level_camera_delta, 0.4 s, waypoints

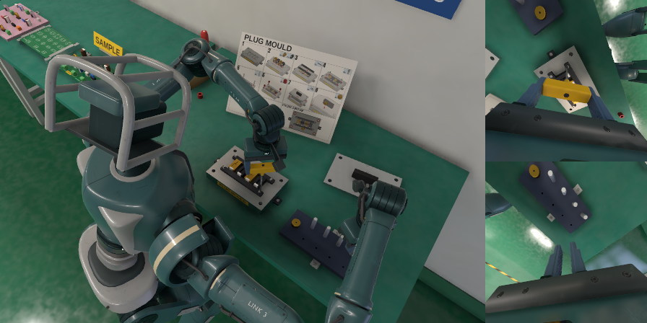R 285 762 341, 0 100 -1, 93 1 36, 16. L 74 784 584, 0 100 5, -99 0 -12, 75. Base. Camera 944, 2 79 61, 100 -2 0

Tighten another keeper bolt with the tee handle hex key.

R500500500 L497499498500398501490
